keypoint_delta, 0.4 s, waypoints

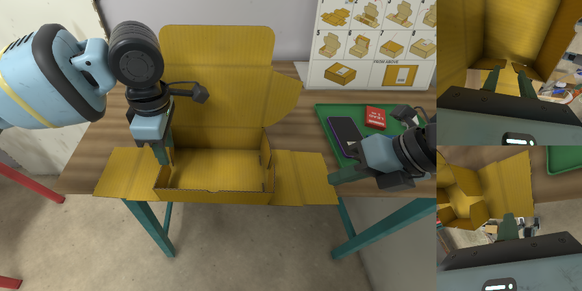R 232 357 215, -43 88 20, 90 43 0, 0. L -113 349 279, 1 100 -2, -3 -2 -100, 39. Base. Head 0 50. Camera 1252, 0 76 64, 100 0 0

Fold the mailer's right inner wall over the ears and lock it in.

R570572482474477520472481522 L498515502498500492498501501 B500500500 E500500
